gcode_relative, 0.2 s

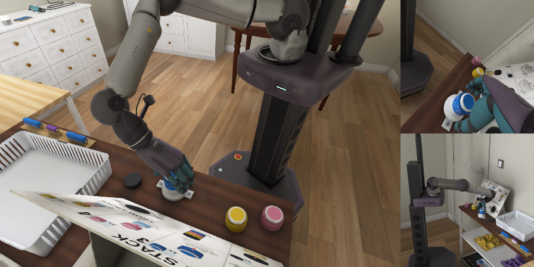R 510 29 63, 0 0 -100, -49 87 0, 80, tips 13 0 124, 22 95 126, 5 94 125, -12 91 123, -28 92 108. Base. Camera 671 338 525, -48 -57 -67, -76 65 -1

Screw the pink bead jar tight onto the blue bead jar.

G91 G1 X-3.8 Y4.3 Z19.3 A0.0 B0.0 C3.0 S80.8
M100 (ring) 0.0 1.5 -0.7
